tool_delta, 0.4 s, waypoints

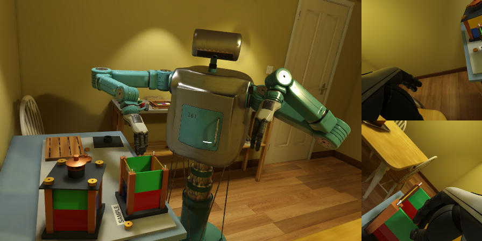R -112 408 890, 2 100 -7, 52 -7 -85, 8, tips 15 34 124, 23 58 125, 8 57 125. L 288 285 800, 0 100 0, 42 0 91, 96, tips 15 12 123, 21 -106 124, 4 -106 125. Base. Camera 1384, 3 29 96, 99 -11 0

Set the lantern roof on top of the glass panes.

R509396489501502487555t500471500i500529500m499530500 L501500500500500500500 B500500500
